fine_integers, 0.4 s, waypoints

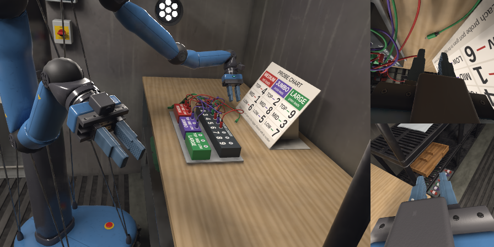R 524 -353 309, 89 -28 -37, -30 -95 0, 27. L 504 607 94, 40 -50 -77, 79 61 1, 27. Base. Camera 752 -704 581, -32 84 -44, 91 40 10
52370,-35265,30862,24355,-3662,16581,2706,50424,60718,9401,11079,22269,-3842,2745,0,0,0

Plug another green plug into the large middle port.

52379,-35285,30852,24354,-3668,16578,2706,50913,60085,5102,9824,22044,-3991,2745,7,-12,-1
